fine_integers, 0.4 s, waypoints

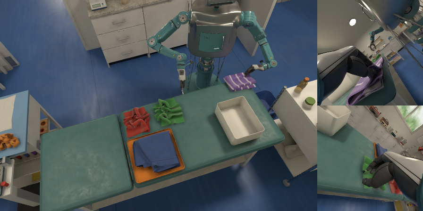R 464 -211 846, 10 1 -99, 99 6 10, 27, tips 15 26 124, 21 68 125, 4 68 125. L 212 344 738, 29 -67 -68, -27 63 -73, 0, tips 15 -38 126, 21 -52 126, 5 -50 127. Base. Camera 1573 -169 2253, -53 -13 -84, -13 99 -7
46415,-21050,84617,21091,22336,1218,2742,1517,2581,12436,2110,6799,12521,416,6846,12504,21165,34391,73830,-5587,26835,-11660,0,1489,-3806,12556,2080,-5216,12607,534,-5030,12686,0,0,0

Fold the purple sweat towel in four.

46413,-21051,84615,21090,22336,1217,2745,1523,2559,12438,2106,6777,12518,419,6850,12500,22827,35065,73892,-5628,26962,-11451,0,1917,-7523,10721,1899,-2802,11412,490,-3570,11803,-1,-18,-2
